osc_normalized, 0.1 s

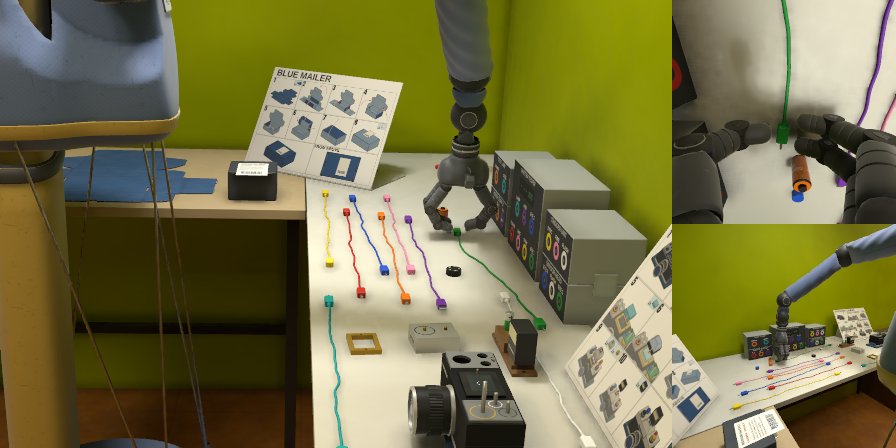R 783 -81 20, 2 11 -99, -98 22 0, 26, tips 0 -25 159, 15 24 160, -15 23 160. Base. Camera 90 -1874 640, 21 93 -31, 98 -22 3

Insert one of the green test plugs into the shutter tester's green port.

[0.002, 0.000, -0.032, 0.000, 0.000, 0.000, 0.66, 0.000, 0.000, 0.000, 0.000, 0.000, 0.000, 0.000, 0.000, 0.000, 0.000, 0.000, 0.000]
